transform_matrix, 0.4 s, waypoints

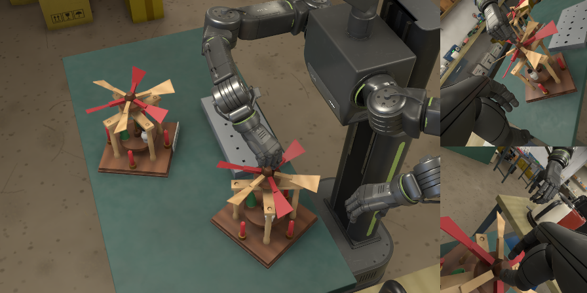R 379 211 247, -4 2 -100, -48 88 4, 9, tips 13 25 104, 13 54 105, 5 38 53, -9 36 47, -18 35 43. L 236 423 262, 0 0 -100, -82 58 0, 36, tips 12 -15 104, 18 -63 105, 3 -64 105, -10 -64 102, -23 -66 92. Base. Camera 739 935 1233, -21 -62 -75, -94 33 -1
right matrix: -0.876 -0.481 -0.043 0.379 -0.482 0.876 0.025 0.211 0.026 0.042 -0.999 0.247; gripper: 0.009; thumb: 0.013 0.025 0.104; index: 0.013 0.054 0.105; middle: 0.005 0.038 0.053; ring: -0.009 0.036 0.047; little: -0.018 0.035 0.043
left matrix: -0.578 -0.816 0.001 0.236 -0.816 0.578 -0.001 0.423 0.001 -0.001 -1.000 0.262; gripper: 0.036; thumb: 0.012 -0.015 0.104; index: 0.018 -0.063 0.105; middle: 0.003 -0.064 0.105; ring: -0.010 -0.064 0.102; little: -0.023 -0.066 0.092
base: 0.000 0.000 0.000

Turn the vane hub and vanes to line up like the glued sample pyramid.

right matrix: -0.875 -0.483 -0.043 0.378 -0.484 0.875 0.026 0.138 0.025 0.043 -0.999 0.297; gripper: 0.043; thumb: 0.012 -0.001 0.104; index: 0.012 0.080 0.105; middle: 0.005 0.036 0.061; ring: -0.009 0.034 0.052; little: -0.018 0.033 0.049
left matrix: -0.578 -0.816 0.001 0.236 -0.816 0.578 -0.001 0.422 0.001 -0.001 -1.000 0.262; ring: -0.010 -0.065 0.102
